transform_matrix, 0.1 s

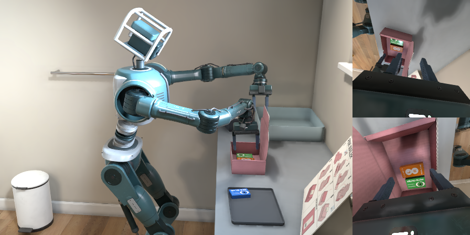R 532 -8 894, 7 1 -100, -100 -2 -7, 94. L 610 179 1031, 2 -37 -93, 100 5 1, 50. Base. Camera 389 -1756 1599, -10 95 -31, 99 11 0
right matrix: 0.023 -0.997 0.068 0.532 -1.000 -0.022 0.006 -0.008 -0.005 -0.068 -0.998 0.894; gripper: 0.094
left matrix: -0.041 0.999 0.024 0.610 0.927 0.047 -0.372 0.179 -0.373 0.007 -0.928 1.031; gripper: 0.050
base: 0.000 0.000 0.000

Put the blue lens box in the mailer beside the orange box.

right matrix: 0.022 -0.998 0.066 0.522 -1.000 -0.022 0.005 -0.055 -0.004 -0.066 -0.998 0.908
left matrix: -0.041 0.999 0.024 0.610 0.927 0.047 -0.372 0.179 -0.372 0.007 -0.928 1.031
